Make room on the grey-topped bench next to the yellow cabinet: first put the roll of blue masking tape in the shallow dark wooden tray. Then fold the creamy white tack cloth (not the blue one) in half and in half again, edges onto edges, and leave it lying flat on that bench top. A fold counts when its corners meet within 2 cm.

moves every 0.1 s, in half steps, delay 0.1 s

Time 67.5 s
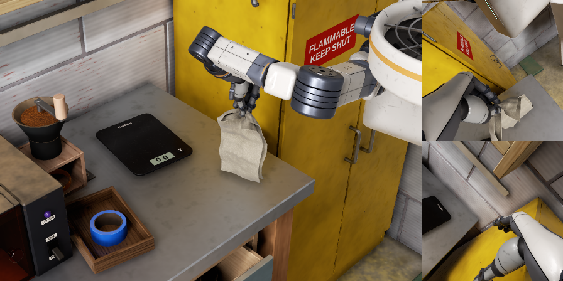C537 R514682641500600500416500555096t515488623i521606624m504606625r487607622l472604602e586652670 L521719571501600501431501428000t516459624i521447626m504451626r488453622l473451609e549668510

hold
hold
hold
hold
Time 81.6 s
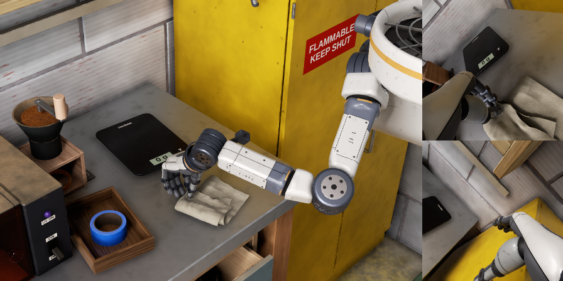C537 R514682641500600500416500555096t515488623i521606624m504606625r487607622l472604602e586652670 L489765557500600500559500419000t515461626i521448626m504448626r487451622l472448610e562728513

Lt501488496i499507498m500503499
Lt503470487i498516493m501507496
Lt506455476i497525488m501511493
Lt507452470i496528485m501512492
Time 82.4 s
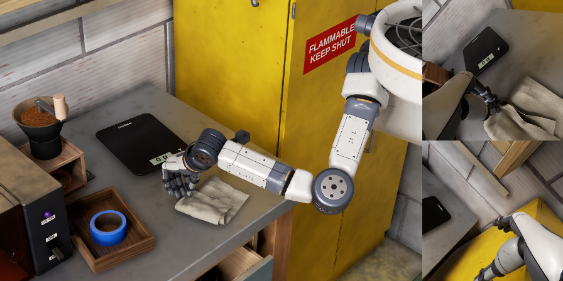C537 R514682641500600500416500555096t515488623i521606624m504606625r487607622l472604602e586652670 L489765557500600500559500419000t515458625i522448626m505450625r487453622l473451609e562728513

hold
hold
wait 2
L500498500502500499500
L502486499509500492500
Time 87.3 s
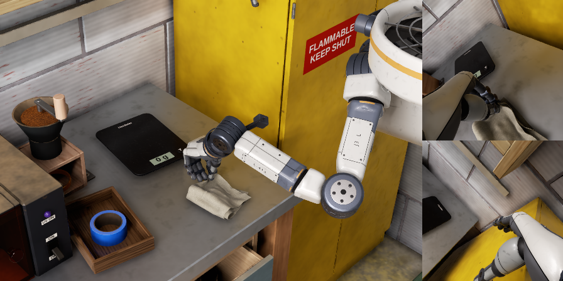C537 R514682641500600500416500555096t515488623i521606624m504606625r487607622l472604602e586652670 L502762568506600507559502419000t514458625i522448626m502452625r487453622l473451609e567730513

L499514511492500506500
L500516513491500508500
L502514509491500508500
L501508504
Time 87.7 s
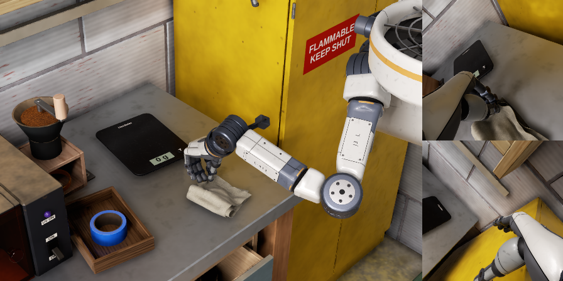C537 R514682641500600500416500555096t515488623i521606624m504606625r487607622l472604602e586652670 L502765570501600501559500419000t514458625i522448626m502452625r487453622l473451609e567731513

hold
L500502500
hold
hold
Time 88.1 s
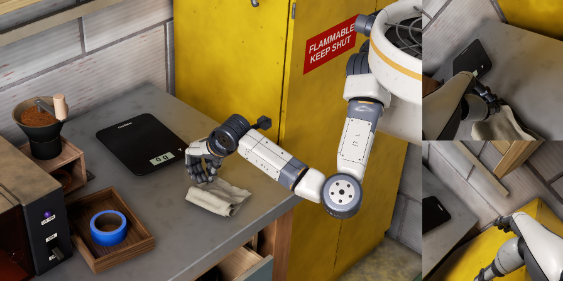C537 R514682641500600500416500555096t515488623i521606624m504606625r487607622l472604602e586652670 L502766571500600500559500419000t514458625i522448626m502452625r487453622l473451609e567731513

hold
L498500501t507458476i496526487m503509495r500499500l499499500
L497498503t504478489i498510496m502500498r500492500l498493500
L497498503t501503498i499495499m501489500r499483502l499484501
L498500504t500512499i499488500m499487500r500488500l500488500
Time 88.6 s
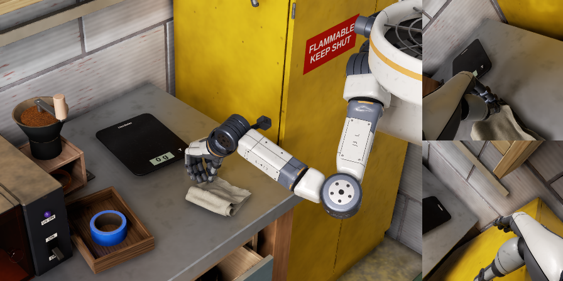C537 R514682641500600500416500555096t515488623i521606624m504606625r487607622l472604602e586652670 L501766571500600500559500419000t515458625i522447626m505450625r487451622l472449609e567731513

L498500504t501514500i500485500m500487501r501492499l501493500
L497500503t501512500i500490499r501496498l501496499
L497500503t500504500i500498499m500498500
L498496504i500502499r500498500
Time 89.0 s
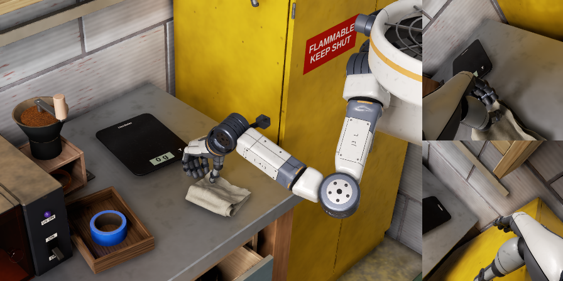C537 R514682641500600500416500555096t515488623i521606624m504606625r487607622l472604602e586652670 L501765572500600500559500419020t515470624i521434626m504436625r488437621l472436610e566731514

L500482503i500502500
L500466500
L502458499
L504458499
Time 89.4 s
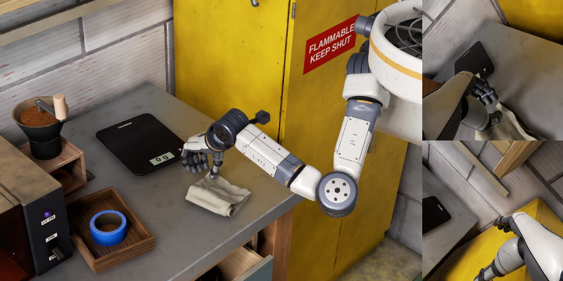C537 R514682641500600500416500555096t515488623i521606624m504606625r487607622l472604602e586652670 L501760572500600500559500419020t515471624i521436625m504436625r488435621l472434609e564729513

L503476500
hold
L500500500
hold
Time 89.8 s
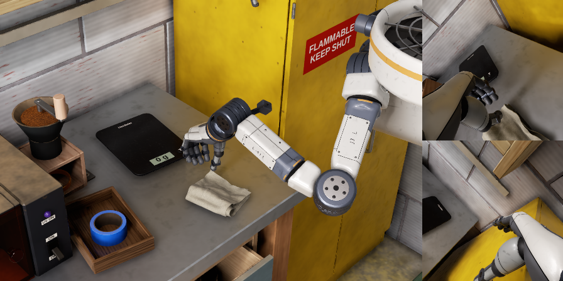C537 R514683641500600500416500555096t515488623i521606624m504606625r487607622l472604602e586652670 L501756572500600500559500419020t515471624i521436625m504436625r488435621l472434609e563728512

L500500497t500507500i500493500m500493500r500493500l500492500
L502500490500494500500t500519500i500481500m500483500r500481500l500481500
L503498482500488500500t500522500i500478500m500482500r500482501l500481501
L503498476500486500500m500483500r500486500l501487500
L505498475500486500500t500508500r500492500
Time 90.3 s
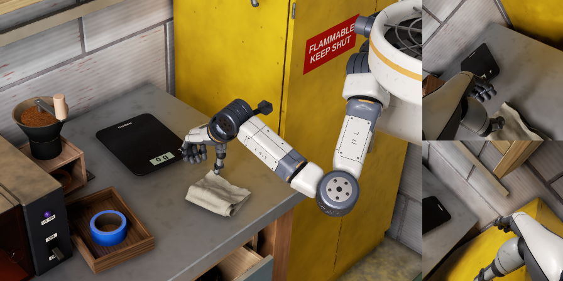C537 R514683641500600500416500555096t515488623i521606624m504606625r487607622l472604602e586652670 L502756570500600500562500421050t515486624i521420625m504422625r487420622l472417610e565729512

L503500476500486500500m500495500l500497499
L505500478499486498500
L505500478499486498500
L506502476500486500500
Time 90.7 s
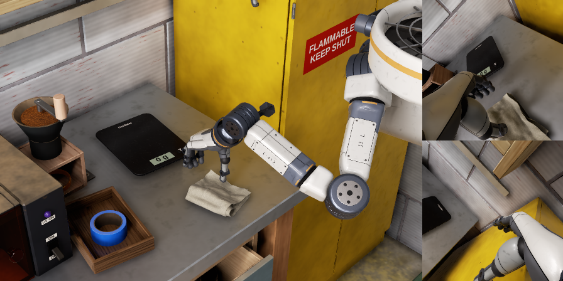C537 R514682641500600500416500555096t515488623i521606624m504606625r487607622l472604602e586652670 L502756565500600500570500429066t515494624i521413625m504412625r487412622l473413610e570730512

L506504476500486500500
L505504475500486500500
L503504476500486500500
L505506478499486498500
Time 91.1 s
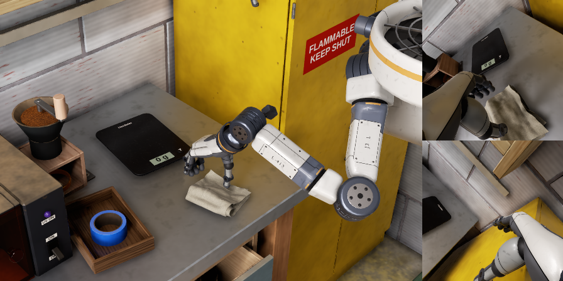C537 R514682641500600500416500555096t515488623i521606624m504606625r487607622l472604602e586652670 L504756559500600500578500438066t515494624i521413625m504412625r487412622l472411609e576732512

L506508479499488498500
L504506480500488500500
L502504487
hold
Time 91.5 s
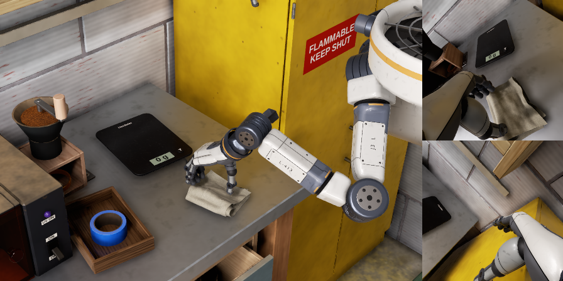C537 R514682641500600500416500555096t515488623i521606624m504606625r487607622l472604602e586652670 L505757554500600500584500445066t515494624i521413625m504412625r487412622l472411609e580733512

hold
hold
L500508500
L500518500
L499522498
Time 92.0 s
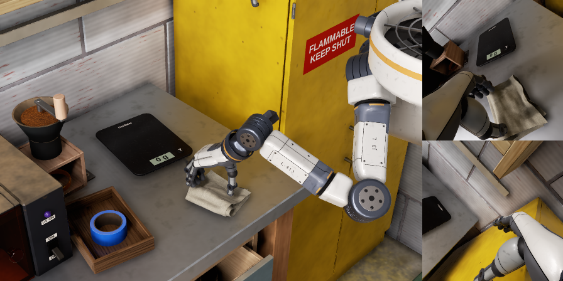C537 R514682641500600500416500555096t515488623i521606624m504606625r487607622l472604602e586652670 L505758554500600500584500445066t515494624i521413625m504412625r487412622l472411609e580733513

L497520497500502500500
L496518493500504500500
L498518491500506500500
L497518490500506500500
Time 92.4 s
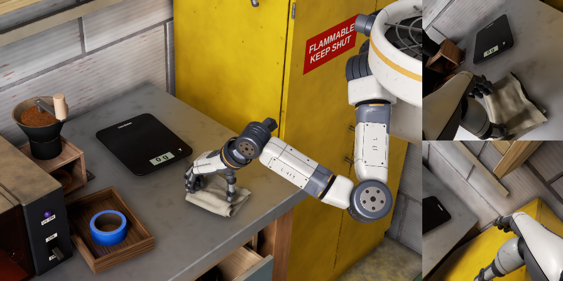C537 R514682641500600500416500555096t515488623i521606624m504606625r487607622l472604602e586652670 L504763553500600500583500444066t515494624i521413625m504412625r487412622l472411609e581734513

L496518493500506500500
L498518494500506500500
L499516496
L499498498
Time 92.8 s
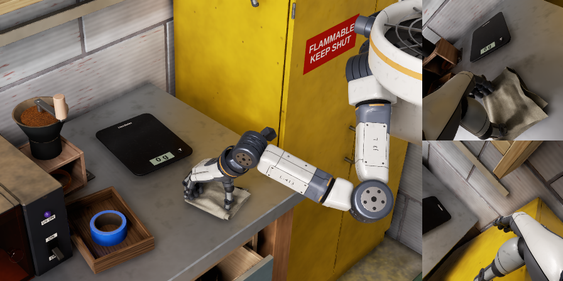C537 R514682641500600500416500555096t515488623i521606624m504606625r487607622l472604602e586652670 L503767552500600500580500440066t515494624i521413625m504412625r487412622l472411609e582734513

L500476500
L500464500
L500460503
L500460503
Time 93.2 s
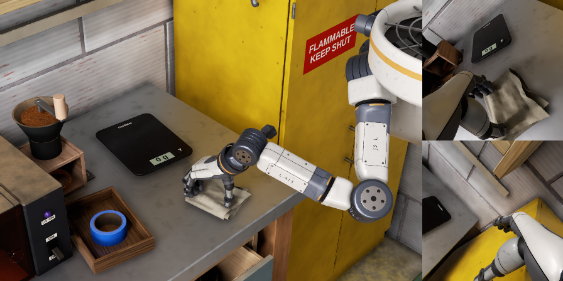C537 R514682641500600500416500555096t515488623i521606624m504606625r487607622l472604602e586652670 L503763551500600500580500440066t515494624i521413625m504412625r487412622l472411609e581733512

L501462504
L501476504
hold
hold
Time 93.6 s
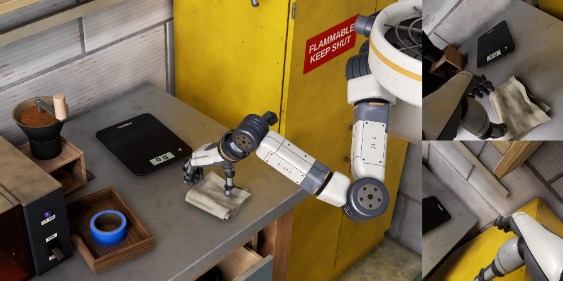C537 R514682641500600500416500555096t515488623i521606624m504606625r487607622l472604602e586652670 L504756552500600500580499440066t515494624i521413625m504412625r487412622l472411609e578731511

hold
L509502513501508502500
L519502531503518503500
L525502542503522503500
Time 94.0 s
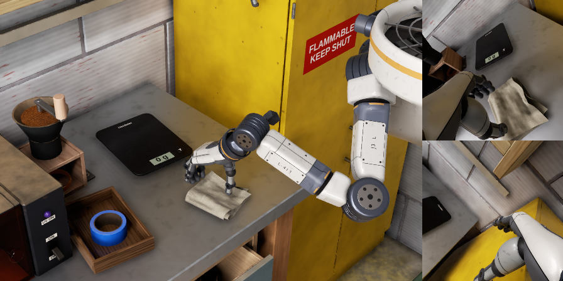C537 R514682641500600500416500555096t515488623i521606624m504606625r487607622l472604602e586652670 L505756555500600500577500437066t515494624i521413625m504412625r487412622l472411609e578731511

L526502546503522503500
L526502546504524502500
L526502546505524503500
L526504546504524505500
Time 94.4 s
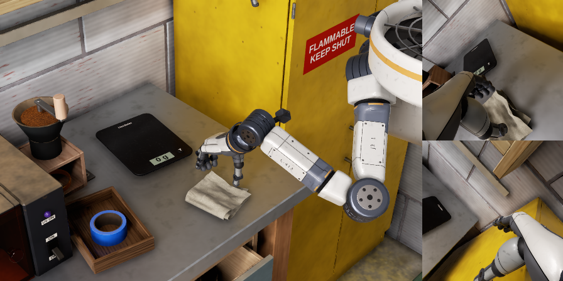C537 R514682641500600500416500555096t515488623i521606624m504606625r487607622l472604602e586652670 L511756564498600503565503424066t515494624i521413625m504412625r487412622l472411609e579732512

L526508546503524503500
L522518541503520503500
L518528537504514502500
L514534525503508500500
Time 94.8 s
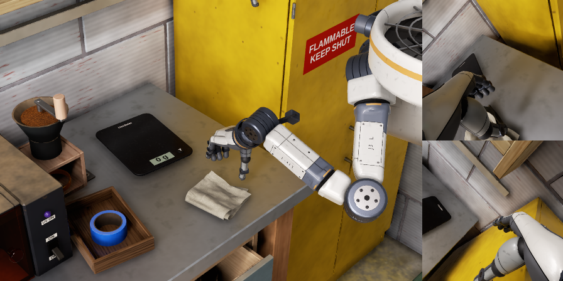C537 R514683641500600500416500555096t515488623i521606624m504606625r487607622l472604602e586652670 L516759574496600506552507415066t515494624i521413625m504412625r487412622l472411609e579733512

L506534510
L503524503
hold
hold
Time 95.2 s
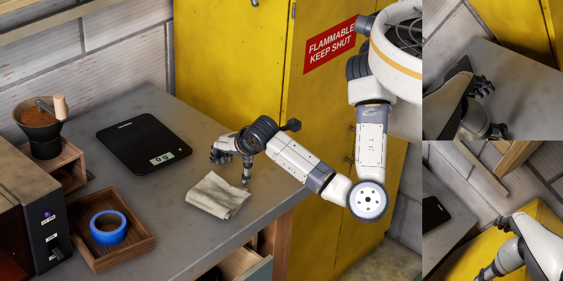C537 R514682641500600500416500555096t515488623i521606624m504606625r487607622l472604602e586652670 L517765577496600506550507414066t515494624i521413625m504412625r487412622l472411609e581735514

hold
L500506500
L500510500
L500512497
L502510493
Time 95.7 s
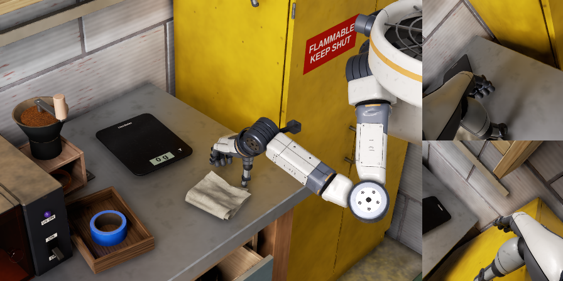C537 R514682641500600500416500555096t515488623i521606624m504606625r487607622l472604602e586652670 L517767576496600507550508414066t515494624i521413625m504412625r487412622l472411609e581735514

L502506490
L502502487
L504500486
L504500486
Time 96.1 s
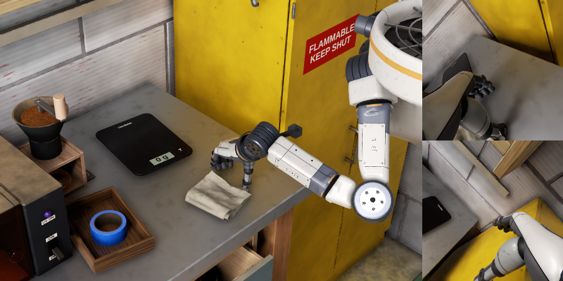C537 R514682641500600500416500555096t515488623i521606624m504606625r487607622l472604602e586652670 L518768574496600506550507414066t515494624i521413625m504412625r487412622l472411609e584735514

L505500488
L504500489
L506498500
L509494511
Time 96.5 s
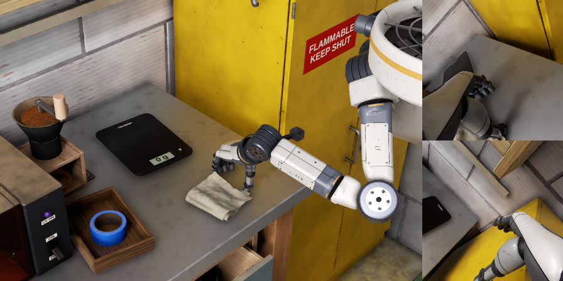C537 R514682641500600500416500555096t515488623i521606624m504606625r487607622l472604602e586652670 L519767572496600507550508414066t515494624i521413625m504412625r487412622l472411609e586734513

L503486513
L498478513
L493476511
L492476509
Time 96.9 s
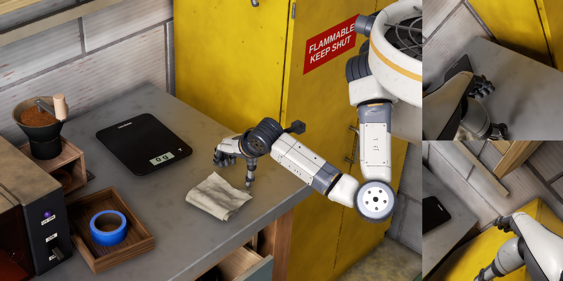C537 R514682641500600500416500555096t515488623i521606624m504606625r487607622l472604602e586652670 L519764575496600506550507414066t515494624i521413625m504412625r487412622l472411609e584734513

L495486504
L498496501
hold
hold
L510494484511496507500
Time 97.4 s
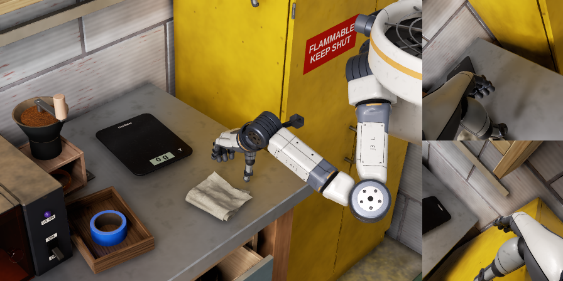C537 R514682641500600500416500555096t515488623i521606624m504606625r487607622l472604602e586652670 L518762575496600506550507414066t515494624i521413625m504412625r487412622l472411609e581734513

L521488463522492513500
L528486453527490516500
L525490449526488518500
L513498447519490513500
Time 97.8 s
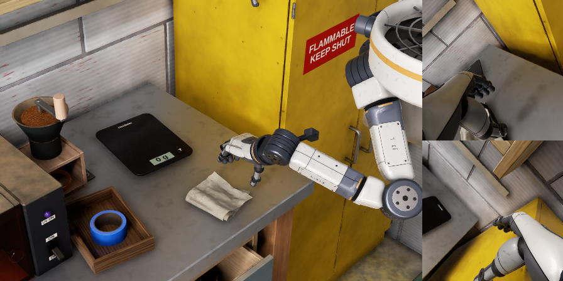C537 R514682641500600500416500555096t515488623i521606624m504606625r487607622l472604602e586652670 L523759567484596523554529421066t515494624i521413625m504412625r487412622l472411609e603734517

L501508449511494507500
L497524463504498502500
L497532479
L498522491
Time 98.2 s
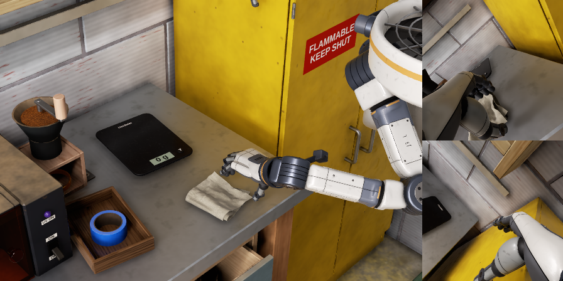C537 R514683641500600500416500555096t515488623i521606624m504606625r487607622l472604602e586652670 L523762559480594528555534424066t515494624i521413625m504412625r487412622l472411609e608734520

hold
L500500500500500500500
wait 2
L497504503
L494506505
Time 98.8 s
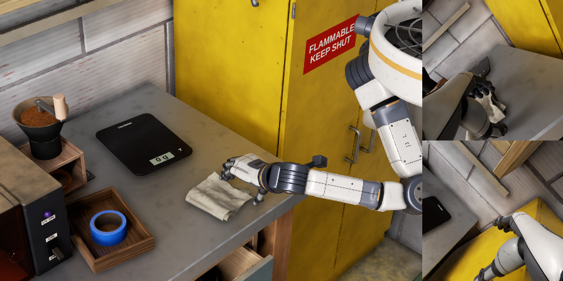C537 R514682641500600500416500555096t515488623i521606624m504606625r487607622l472604602e586652670 L522763558480594528555534424066t515494624i521413625m504412625r487412622l472411609e608735520

L491506508
L491504508
L493500511
L496500511
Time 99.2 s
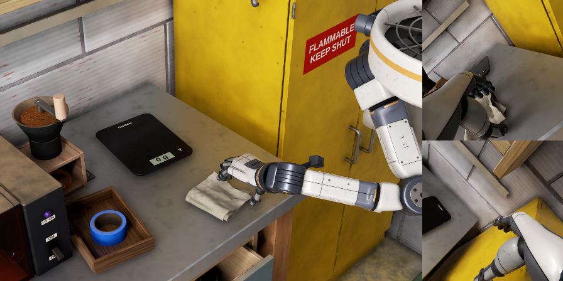C537 R514682641500600500416500555096t515488623i521606624m504606625r487607622l472604602e586652670 L521765559480594528555534424066t515494624i521413625m504412625r487412622l472411609e606736520

L496500511
L501500510
L508498501
L515496490
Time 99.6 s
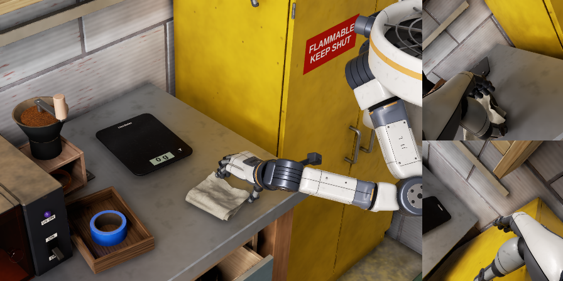C537 R514683641500600500416500555096t515488623i521606624m504606625r487607622l472604602e586652670 L520764562480594528555534424066t515494624i521413625m504412625r487412622l472411609e606736520

L514488485
L508482485
L505486490
hold
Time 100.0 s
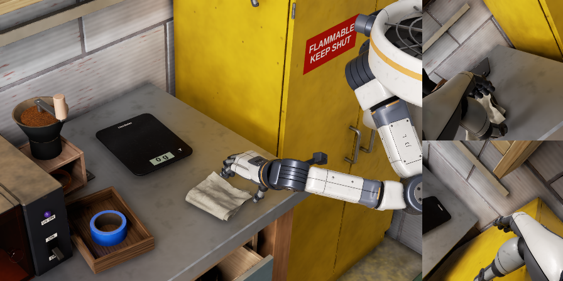C537 R514682641500600500416500555096t515488623i521606624m504606625r487607622l472604602e586652670 L523762559480594528555534424066t515494624i521413625m504412625r487412622l472411609e608735520

hold
hold
L488486508493498495500
L475470514487496490500
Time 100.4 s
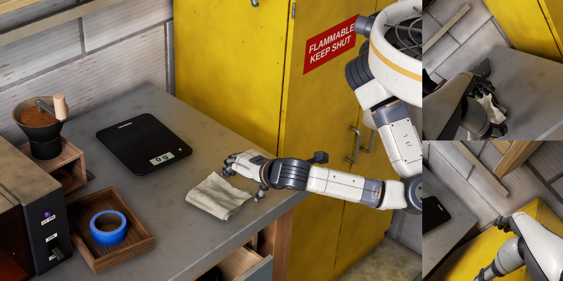C537 R514682641500600500416500555096t515488623i521606624m504606625r487607622l472604602e586652670 L523761559480594527556534424066t515494624i521413625m504412625r487412622l472411609e609734520

L464462520481496487500
L457464524480496486500
L451470529480494483500
L448476531480494483500
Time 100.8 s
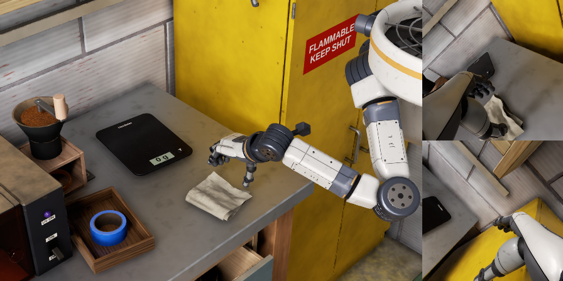C537 R514682641500600500416500555096t515488623i521606624m504606625r487607622l472604602e586652670 L515754564490599513560517422066t515494624i521413625m504412625r487412622l472411609e593731511

L452482527483494486500
L459488522485494489500
L475494514490498495500
L491498505496500498500
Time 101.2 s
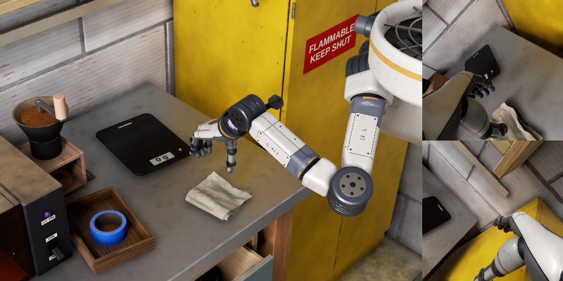C537 R514683641500600500416500555096t515488623i521606624m504606625r487607622l472604602e586652670 L505751569500600500564500423066t515494624i521413625m504412625r487412622l472411609e567721507

hold
L502500499
L502500499500498500500
L505504496495494494500
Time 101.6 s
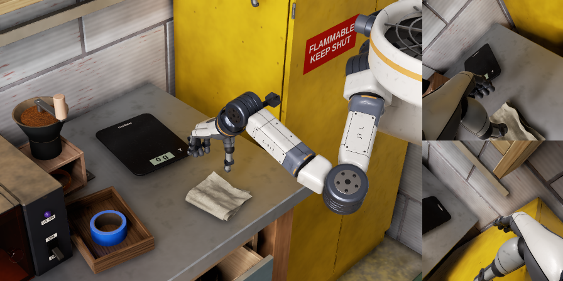C537 R514682641500600500416500555096t515488623i521606624m504606625r487607622l472604602e586652670 L505751569500600499564499423066t515494624i521413625m504412625r487412622l472411609e567721507

L508508494491488489500
L511510491485484486500
L512512490484482485500
L509514489484482485500
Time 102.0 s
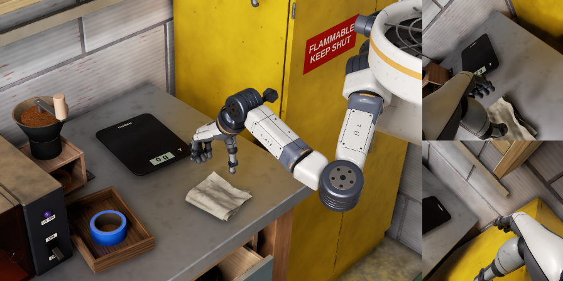C537 R514682641500600500416500555096t515488623i521606624m504606625r487607622l472604602e586652670 L508753567509599491571487430066t515494624i521413625m504412625r487412622l472411609e564718506

L511518491486482483500
L508524494491488489500
L505528496496494495500
L500526500
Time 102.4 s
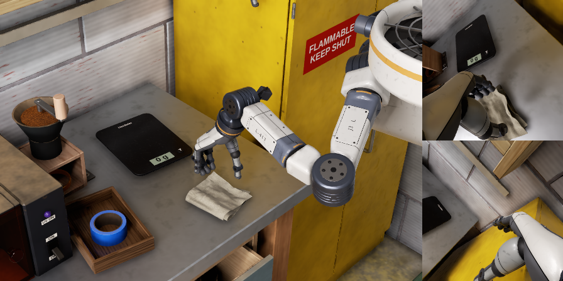C537 R514683641500600500416500555096t515488623i521606624m504606625r487607622l472604602e586652670 L510757565520597485576475440066t515494624i521413625m504412625r487412622l472411609e560714506

L498524504
L497522505e494492500
L497520505498500501500
L498520504
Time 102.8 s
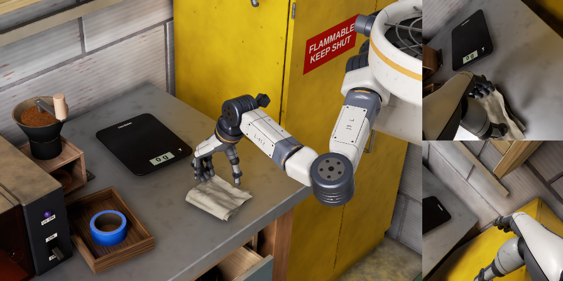C537 R514683641500600500416500555096t515488623i521606624m504606625r487607622l472604602e586652670 L510762566520597484576474441066t515494624i521413625m504412625r487412622l472411609e560714506

L497518503
hold
L500504500
hold
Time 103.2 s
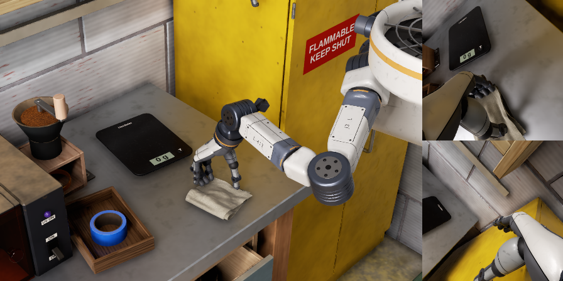C537 R514682641500600500416500555096t515488623i521606624m504606625r487607622l472604602e586652670 L509765566520597484576474441066t515494624i521413625m504412625r487412622l472411609e559714506

hold
L500482500t500505500i500494500m500495500r500495500l500494498
L500462500502502499500t500508500i500489500m500490500r500491500l500492497
L500442500507508505500i500492500m500492500
L499426498510514512500i500497500m500496500l500496498
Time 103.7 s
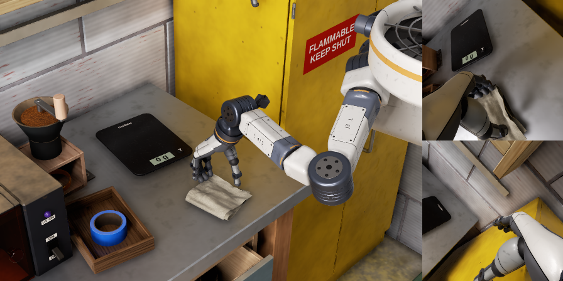C537 R514683641500600500416500555096t515488623i521606624m504606625r487607622l472604602e586652670 L509761566520597485576475440076t515498624i521407625m504408625r487407622l472407608e559713506

L497420497516518515500t500502500
L493424498518520518500
L492434499517520517500
L493446498513516512500
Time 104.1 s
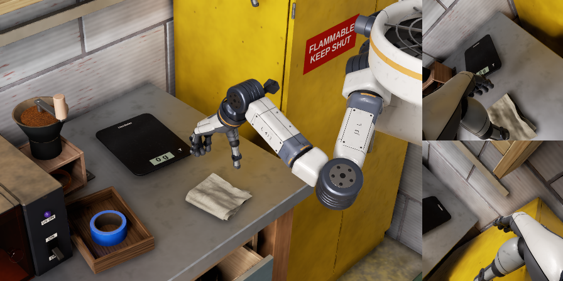C537 R514682641500600500416500555096t515488623i521606624m504606625r487607622l472604602e586652670 L508745566507600494570491429084t515502624i521404625m504404625r487403622l473406607e564717506

L496470498506510508500
L499490498503504503500
L500500500
hold
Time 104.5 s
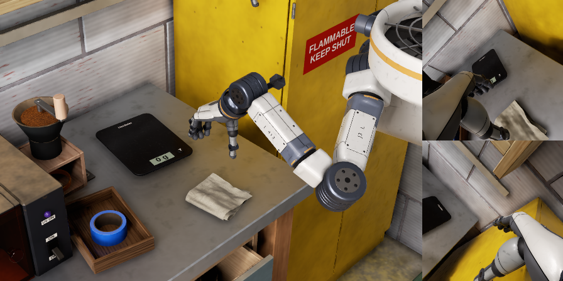C537 R514682641500600500416500555096t515488623i521606624m504606625r487607622l472604602e586652670 L507737566500600500564500423084t515502624i521404625m504404625r487403622l473406607e564719506

hold
hold
hold
hold
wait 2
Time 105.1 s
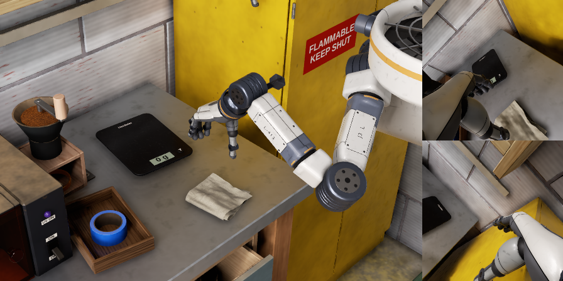C537 R514682641500600500416500555096t515488623i521606624m504606625r487607622l472604602e586652670 L507737566500600500564500423084t515502624i521404625m504404625r487403622l473406607e564719506

hold
hold
hold
hold
